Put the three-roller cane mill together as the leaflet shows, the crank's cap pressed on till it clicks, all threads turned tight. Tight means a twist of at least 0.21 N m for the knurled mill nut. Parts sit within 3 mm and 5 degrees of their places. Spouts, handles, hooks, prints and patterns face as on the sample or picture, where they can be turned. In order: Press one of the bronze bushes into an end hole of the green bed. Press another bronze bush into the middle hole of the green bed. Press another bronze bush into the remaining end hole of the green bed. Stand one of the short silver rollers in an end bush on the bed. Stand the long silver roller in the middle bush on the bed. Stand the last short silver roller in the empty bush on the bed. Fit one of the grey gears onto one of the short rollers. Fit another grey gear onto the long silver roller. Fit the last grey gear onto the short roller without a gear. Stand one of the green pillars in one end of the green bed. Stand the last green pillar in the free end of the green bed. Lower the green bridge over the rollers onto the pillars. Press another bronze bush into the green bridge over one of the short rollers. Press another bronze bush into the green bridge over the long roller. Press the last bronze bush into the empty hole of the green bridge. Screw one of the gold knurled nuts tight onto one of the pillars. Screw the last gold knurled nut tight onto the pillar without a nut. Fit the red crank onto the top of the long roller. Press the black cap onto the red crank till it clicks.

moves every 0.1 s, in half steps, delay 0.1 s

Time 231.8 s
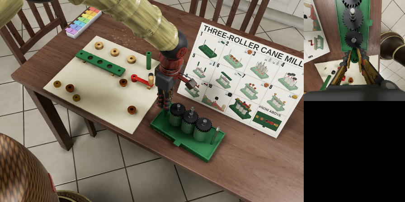C555 R515698388499600499443498418020e456551347

R499526498
R499512498
R499502498
hold
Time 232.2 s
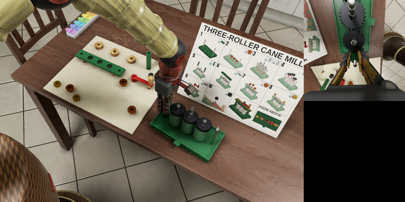C555 R514704388499600499443499418020e458555349

hold
R499498498500500500513
hold
hold
hold
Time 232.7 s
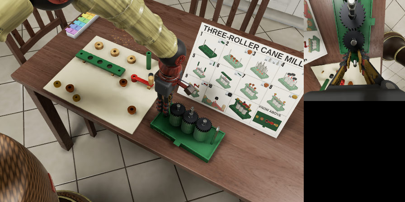C555 R514704388499600499443499418022e458555349

hold
hold
hold
R500490498
R500480498
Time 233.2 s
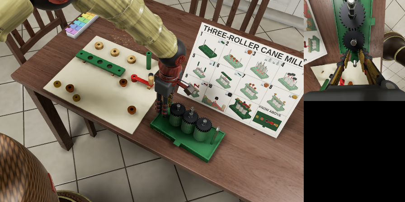C555 R514704388499600499443499418033e458555349

R500456498
R499434498
R498408501
R495392505
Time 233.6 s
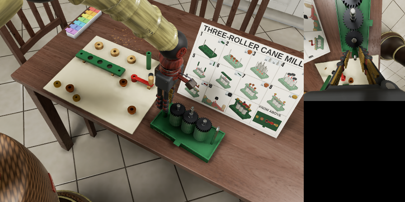C555 R515697388499600499443499418033e455550347

R495386513
R494394523
R490420533
R487448544
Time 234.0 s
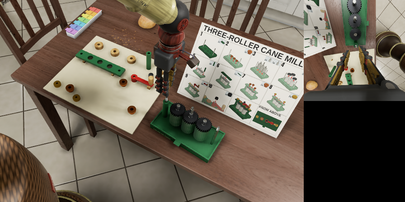C555 R513674391499600499442499418033e448539344

R483480562
R480504582500500500504
R475520595
R473522602502500500500
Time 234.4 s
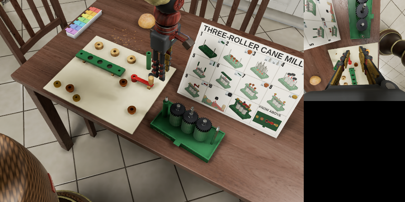C555 R510671405499600498442498418033e445540349

R470522606
R470522604
R470522604
R471522602
